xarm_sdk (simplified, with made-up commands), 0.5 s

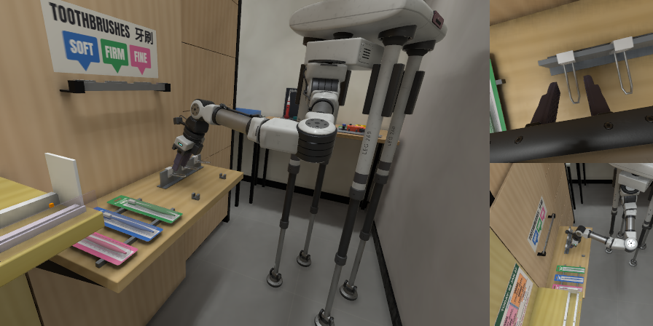R 676 -251 824, 20 -37 -91, -88 -47 0, 36. Base. Camera 1021 472 1120, -63 -70 -33, -75 65 7
arm.set_servo_cartesian([675.6, -251.1, 823.6, -179.8, -25.1, -62.2])
arm.set_gripper_position(279)
base.move(0.0, 0.0, 0.0)

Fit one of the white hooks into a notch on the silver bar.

arm.set_servo_cartesian([686.1, -265.9, 791.9, -179.9, -25.6, -62.7])
base.move(0.1, -0.1, 0.0)
